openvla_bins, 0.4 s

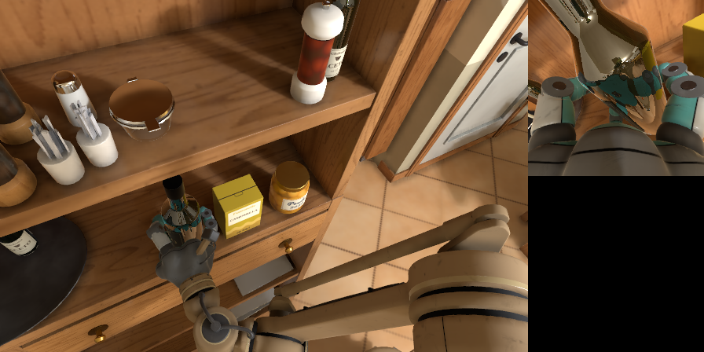R -178 101 676, -46 -71 53, 41 36 84, 71, tips 0 -37 118, 56 32 119, -31 18 118. Camera 714, 7 -57 -82

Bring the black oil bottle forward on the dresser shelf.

127 128 128 128 128 128 255 128 95 129 159 145 128 94 149 129
